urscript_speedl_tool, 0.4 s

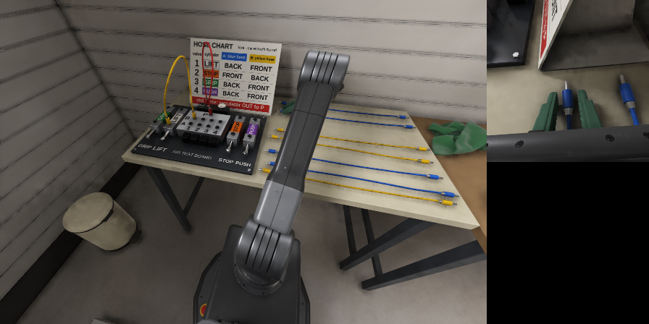R 202 490 781, -75 64 17, 22 0 97, 26. Base. Head 13 48. Camera 507, 0 74 67, 100 0 0

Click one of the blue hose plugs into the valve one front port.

speedl(in_tool([0.001, 0.000, 0.000, 0.00, 0.00, 0.00]), a=5)
rq_move(254)
set_base([0.000, 0.000, 0.000])
set_head([0.00, 0.00])
